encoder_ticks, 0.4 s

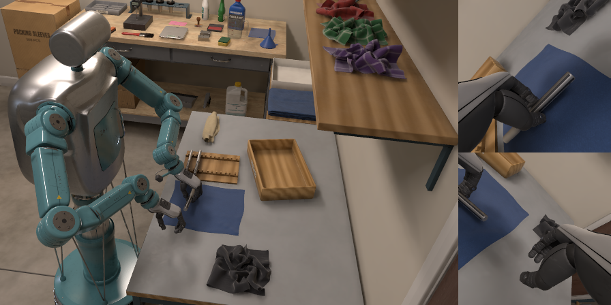R joints 43 57 -72 127 18 -70 71, 405 -211 886, 0 0 -100, 100 7 0, 30, tips 15 24 125, 21 69 125, 4 70 126. L joints 54 15 -89 97 13 -83 88, 433 3 833, 0 0 -100, -100 -1 0, 4, tips 15 -37 125, 21 -55 126, 4 -55 126. Torso joints 365. Base. Camera 673 -1177 1960, -7 80 -59, 99 13 6
2542,2697,1228,3492,2256,1255,2854,30,15,24,125,21,69,125,4,70,126,2662,2214,1031,3149,2192,1107,3048,4,15,-37,125,21,-55,126,4,-55,126,365,0,0,2048

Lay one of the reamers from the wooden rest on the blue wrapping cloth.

2541,2698,1228,3492,2255,1255,2854,30,16,24,125,21,68,125,4,70,126,2661,2209,1031,3143,2190,1109,3047,1,16,-39,124,20,-55,125,4,-54,125,365,0,0,2048
